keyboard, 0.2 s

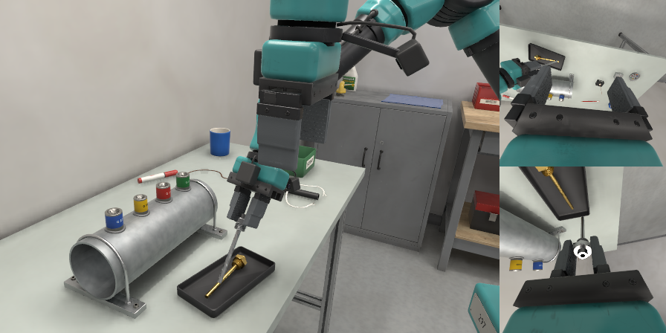R 3 330 609, -32 85 -42, 79 -1 -62, 26. L 55 117 389, 0 100 0, -44 0 -90, 94. Camera 1305, 1 35 94, 100 -4 0

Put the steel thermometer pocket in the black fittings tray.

R> d2 f10 s1 x6
